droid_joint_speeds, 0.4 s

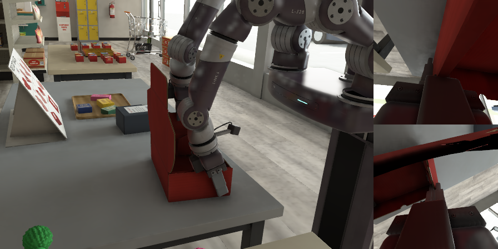R joints -20 36 22 88 -23 47 37, 439 -116 144, -9 -33 -94, 3 -94 33, 4. L joints -9 55 20 86 7 40 5, 382 121 24, -38 -2 -93, 3 -100 0, 17. Torso joints 755. Base. Camera 659 834 472, -23 -91 -34, -97 23 4

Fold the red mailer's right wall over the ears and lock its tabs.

[0.27, -0.09, 0.03, 0.12, 0.20, -0.22, -0.42, 1.00, 0.00, 0.00, 0.00, 0.00, 0.00, 0.00, 0.00, 0.82, 0.000, 0.000, 0.000, 0.000]
